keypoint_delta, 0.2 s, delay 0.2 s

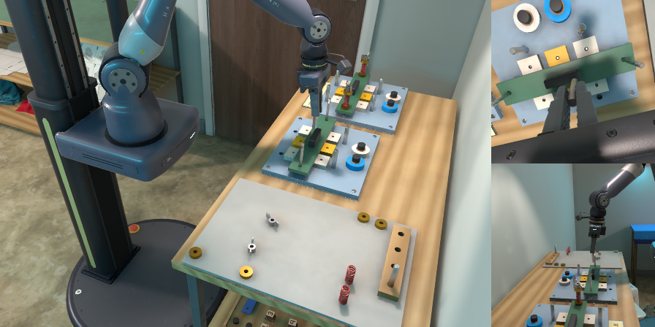R 191 588 978, 13 99 -6, -42 0 -91, 11. Base. Camera 1531, 0 62 79, 100 -1 0

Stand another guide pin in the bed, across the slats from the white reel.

R474521581496500491506500510 B500500500
